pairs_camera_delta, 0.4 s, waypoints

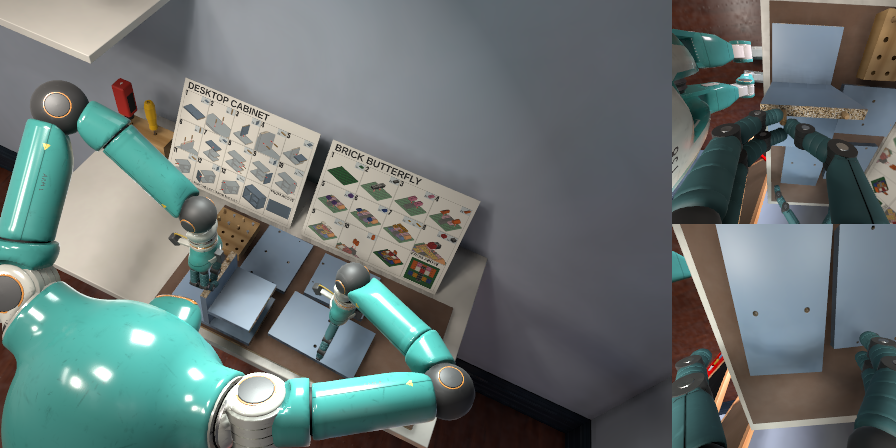R 3 250 1294, -14 57 81, 47 -68 56, 126, tips 0 -87 138, 12 86 139, -12 86 139. L -283 127 1209, -7 62 78, 41 -70 59, 0, tips 0 8 145, 12 -9 147, -12 -3 145. Base. Camera 1284, 13 -58 -80

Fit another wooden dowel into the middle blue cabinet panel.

R: position x=+0 y=+0 z=+0 grip=-1 thumb thumb_x=+0 thumb_y=+0 thumb_z=+0 index index_x=+0 index_y=+0 index_z=+0 middle middle_x=+0 middle_y=+0 middle_z=+0 | L: position x=+0 y=+4 z=+5 rotation rx=+0.2 ry=+0.0 rz=+0.0 thumb thumb_x=+0 thumb_y=-4 thumb_z=-2 index index_x=+0 index_y=+6 index_z=-2 middle middle_x=+0 middle_y=+1 middle_z=+0 | base forward=+0 left=+0 turn_left=+0.0
